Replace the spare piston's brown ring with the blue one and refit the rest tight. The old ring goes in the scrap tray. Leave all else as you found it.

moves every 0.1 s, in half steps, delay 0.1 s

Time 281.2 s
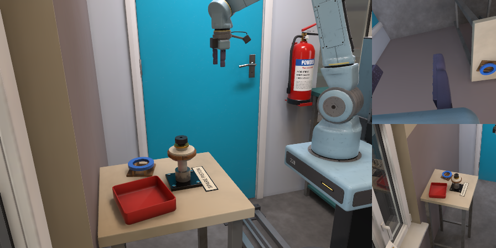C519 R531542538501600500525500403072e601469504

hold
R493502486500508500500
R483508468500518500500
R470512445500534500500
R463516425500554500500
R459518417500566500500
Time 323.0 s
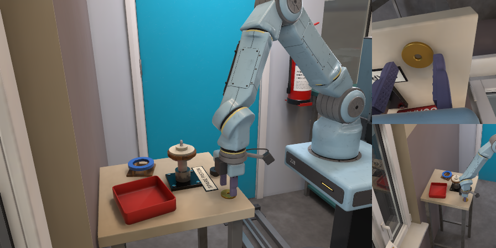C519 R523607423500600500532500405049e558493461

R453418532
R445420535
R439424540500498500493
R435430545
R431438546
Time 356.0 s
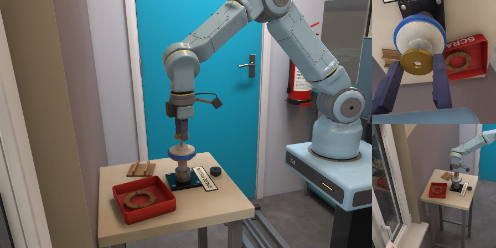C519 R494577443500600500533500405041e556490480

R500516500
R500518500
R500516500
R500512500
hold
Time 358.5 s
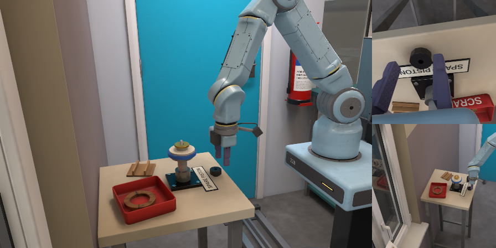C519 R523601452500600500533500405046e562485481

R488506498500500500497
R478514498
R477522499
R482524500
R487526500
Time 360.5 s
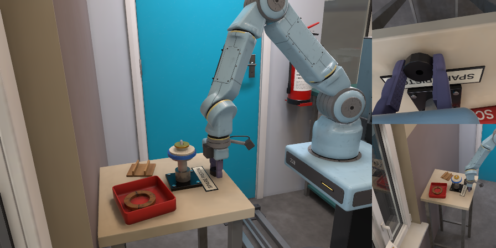C519 R518611452500600500533500405034e554492479

R500490500
R500478500500496500500
R497456500500474500500
R494436501500450500500
R494428501500430500500
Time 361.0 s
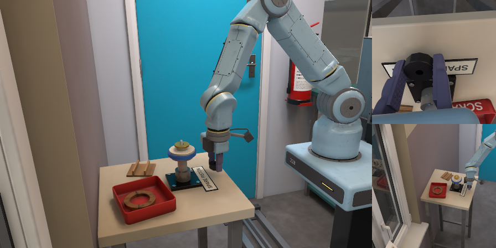C519 R518604452500600500545500411034e557490481

R490428500500416500500
R486434499500410500500
R483438499500408500500
R480442499500410500500
R476446501500410500500e499502536
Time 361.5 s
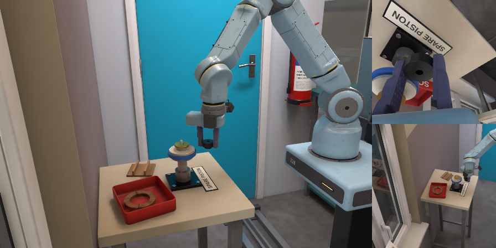C519 R514585452500600500596500471034e563484492

R470450501500410500500
R466454500500412500500e485514534
R460456498500414500500e479520529
R449462499500414500500e469526521
R442472499500418500500
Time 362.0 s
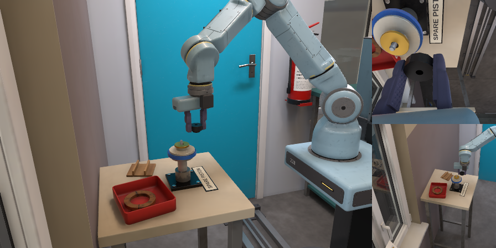C519 R505572452500600500586500551034e560487500

R446492500500432500500
R459514500499450502500
R477516499499472502500
R491506498
hold
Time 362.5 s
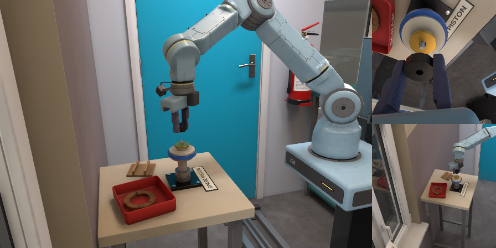C519 R494572452500600500553500585034e552495502

hold
hold
R499512502
R497524500
R497528500
R500522500
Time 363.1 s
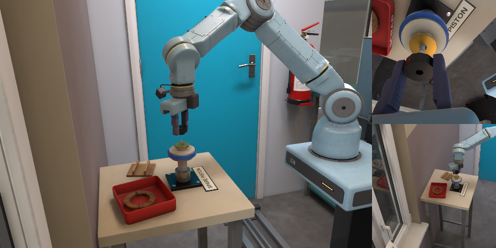C519 R494574452500600500553500585034e550496502

R500518500
R500516500
R500514500
R500510500
hold
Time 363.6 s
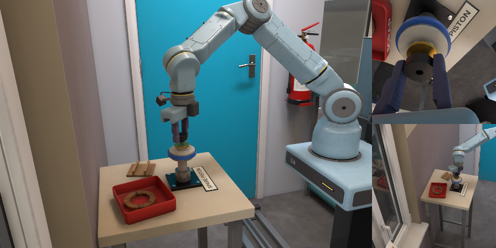C519 R494579452500600500553500585034e549498502

hold
R505500497500542500500e512484476
R509500492500584500500
R510500488500600500500
R509500486500602500500
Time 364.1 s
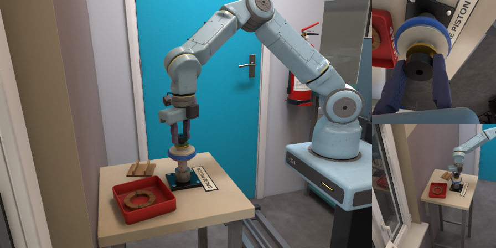C519 R495580451500600500576500565034e550495498

R506500484500602500500
R501500483500606500500
R498500483500608500500
R496500483498606499500
R491500485498606499500
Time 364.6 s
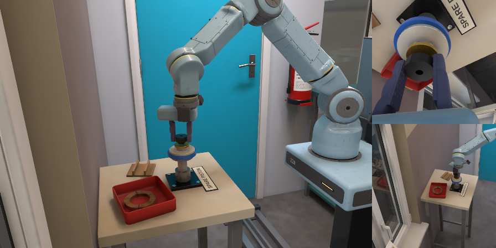C519 R496580447500600500596500472034e554491489

R487500487498610499500e500502469
R486500489498612499500e499504470
R484500492498612499500e499504470
R481500495498612499500
R480500499498614499500
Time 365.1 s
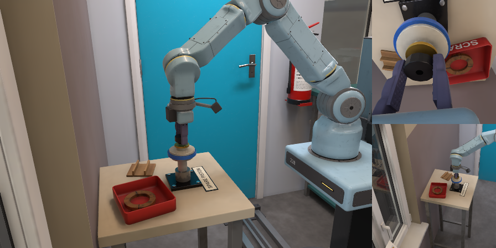C519 R493580444500600501525501403034e555491479

R481500505497616500500
R481500508497620500500
R483500512497618500500
R487500515499616502500
R490500518499618502500
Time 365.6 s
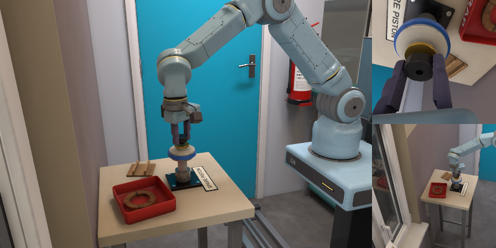C519 R489580445501600501424501435034e556492471

R495500519499618502500e508498484
R499500520499618502500
R502500520499618502500
R506500518499618502500
R510500516500618503500
